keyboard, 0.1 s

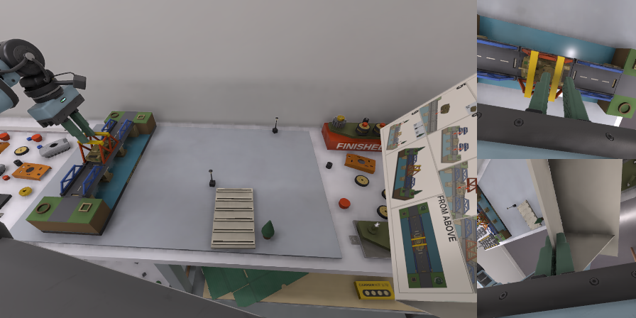R 461 147 229, -48 86 18, 81 51 -29, 3. L -417 390 466, 22 98 -2, -6 -1 -100, 19. Base. Head 15 46. Camera 1403, 0 72 69, 100 0 0

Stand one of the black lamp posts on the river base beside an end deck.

L> d13 r3 s2 z10
